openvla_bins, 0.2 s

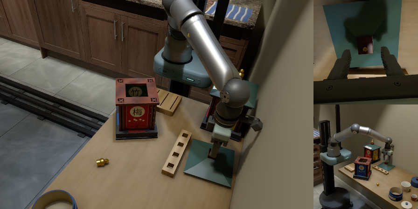R 189 138 781, -8 75 66, -32 60 -73, 51. Camera 686, 8 -75 -65

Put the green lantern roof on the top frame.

128 138 136 128 127 127 119
